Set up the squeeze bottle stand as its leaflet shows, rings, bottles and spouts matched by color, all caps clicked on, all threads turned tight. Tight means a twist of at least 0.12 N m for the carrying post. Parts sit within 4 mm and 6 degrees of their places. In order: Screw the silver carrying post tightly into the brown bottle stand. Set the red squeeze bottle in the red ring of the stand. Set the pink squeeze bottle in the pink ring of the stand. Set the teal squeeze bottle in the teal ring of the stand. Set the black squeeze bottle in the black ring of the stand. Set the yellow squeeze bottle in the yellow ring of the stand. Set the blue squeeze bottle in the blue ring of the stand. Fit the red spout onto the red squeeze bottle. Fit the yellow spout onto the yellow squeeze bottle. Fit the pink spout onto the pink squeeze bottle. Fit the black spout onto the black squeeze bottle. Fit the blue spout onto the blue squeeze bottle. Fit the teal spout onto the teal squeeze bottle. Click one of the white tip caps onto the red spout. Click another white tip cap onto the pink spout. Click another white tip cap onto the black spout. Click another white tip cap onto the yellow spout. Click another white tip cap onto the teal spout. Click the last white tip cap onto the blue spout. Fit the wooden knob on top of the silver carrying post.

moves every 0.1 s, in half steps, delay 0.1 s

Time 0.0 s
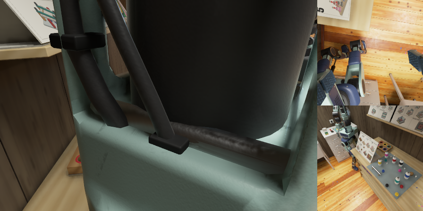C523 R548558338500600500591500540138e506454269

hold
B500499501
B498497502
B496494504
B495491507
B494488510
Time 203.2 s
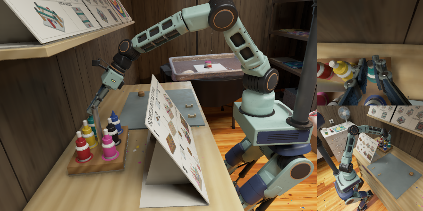C523 R425583445438575480470500595013e549503441

R502542499
R502542499
hold
hold
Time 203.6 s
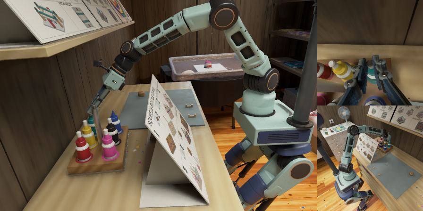C523 R425583445436574480470500595013e550502442

R502522499
R499504498501500492510
R499500498501500494508
hold
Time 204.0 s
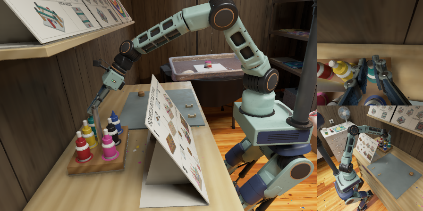C523 R425583445437575480470501595013e550502442

hold
R501498502e498502491
R510494503e506496495
R520488507502498499500
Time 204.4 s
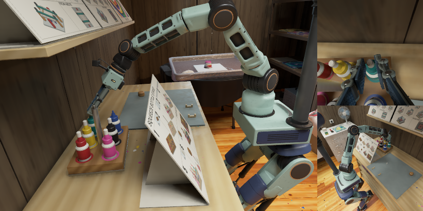C523 R425583446438576480470501595021e550503441

R536482525500494497500
R551482544500492493509
R561494562500492490500
R566508571500494487500
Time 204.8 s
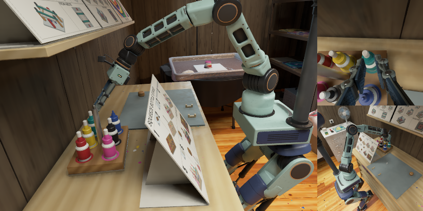C523 R432580451441577478466501594022e554498444

R568520571500498487500
R572526569503502488500e522484519
R574530565505504486500e522486513
R577532562506504488500e524484515
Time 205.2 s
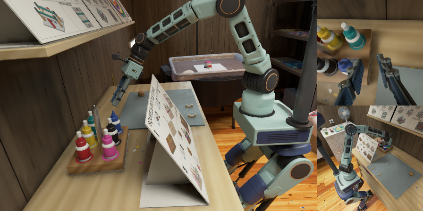C523 R448583466448582478465503594030e560493451

R577532562504506489500e526484515
R578532561506506488500
R576532561506506488500
R576534561506508488500
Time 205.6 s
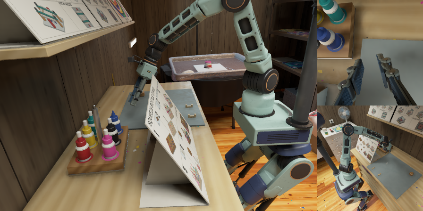C523 R465590480454587483469502595030e566489455

R574534559506508488500
R570530553504506489500
R559524546503504490500
R546518535504504492500e504498502
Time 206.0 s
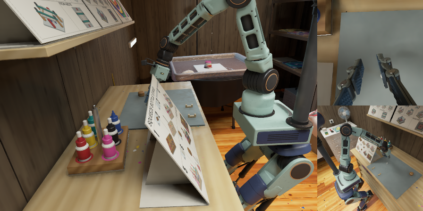C523 R481597493460591488474501597030e571487459

R531514524
R518510514502502496500
R509504508
hold
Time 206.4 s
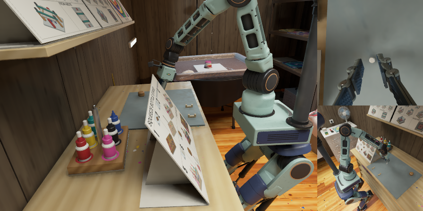C523 R488600499463592491476500597030e571486460

hold
hold
R496514498
R493530498
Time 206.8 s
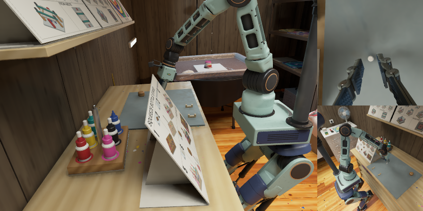C523 R489601499463593491476500597030e572486460

R490544497
R490550497
R493542498
R494528499
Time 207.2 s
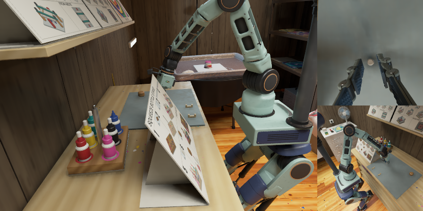C523 R487611498464593491476500597030e564490460

R497512500
hold
hold
R500500500500500500480
hold
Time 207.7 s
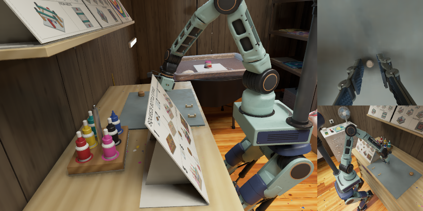C523 R486613498464593491476500597030e561491460

hold
hold
hold
hold
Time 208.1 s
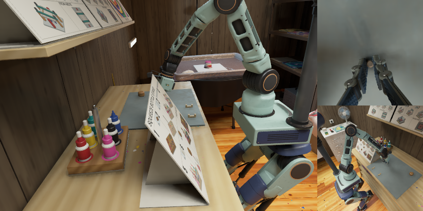C523 R486613498464593491476500597014e561491460

R499486498500500500496
R496470495500502500500
R489448486499506498500e527490480
R477430472499510496500
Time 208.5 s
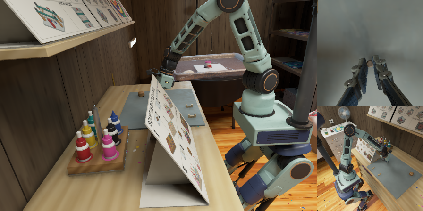C523 R486608498464593491477500597013e563490460

R460422457498516494500
R451426444497522492500
R446432438497526492500
R442436433498528494500
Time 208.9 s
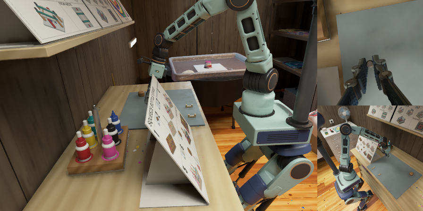C523 R477592487467594494491503600013e568489452

R442442429496528495500e480526440
R441448424498528497500
R440460420502530499500
R440470417504532502500
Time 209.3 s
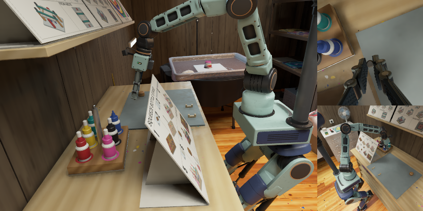C523 R464579472471596501513503599013e565494439

R439482413504530505500
R442492416504530509500e476552435
R450500430504526509500e481550442
R461502442504520509500
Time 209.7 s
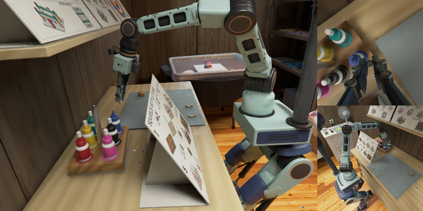C523 R452576453469594511536501593013e559504425

R472502463503514508500
R485504476502508503500
R493502490
hold
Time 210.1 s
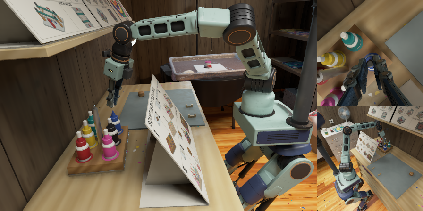C523 R447577446467593517544499590013e557512418

R501500502498500501500
hold
hold
R498510501500500500490
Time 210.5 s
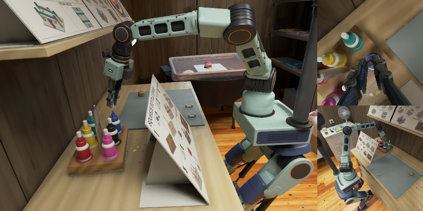C523 R447577446466593517544500590013e557511418

R498520501
R498524501
R500522500
R500520500
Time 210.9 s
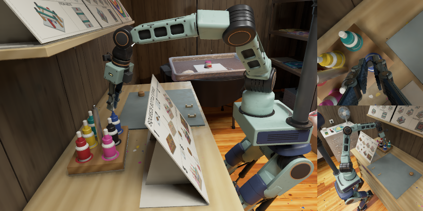C523 R446581446466593517544500590013e556512417

R500518500
R500520500
R500522500
R502528499502500499500
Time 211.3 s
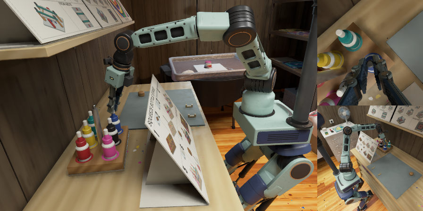C523 R446583446465592517544501590013e556513417

R502532499
R500532500
hold
hold
R500516500
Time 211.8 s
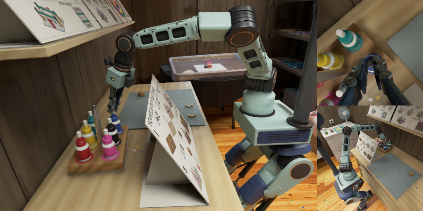C523 R446584446464592517544500590013e557513416

R500502500499500496510
R500498500499500496508
R500498500
hold
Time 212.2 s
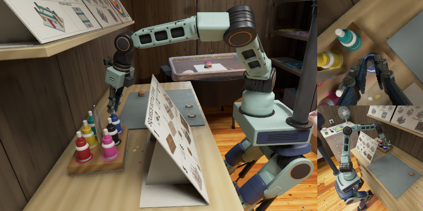C523 R446584446466592517544500590021e556513417

R500498500
R502488499e502502496
R503474500
R506462511
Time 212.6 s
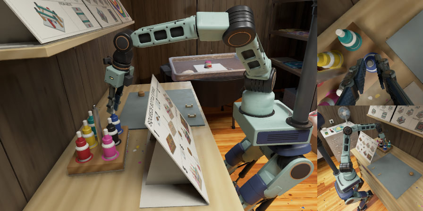C523 R446582446466593517544500590021e556513417

R506454531501498502537
R507466562500496503500
R506484591498494501500
R504500605498492501500e490476543
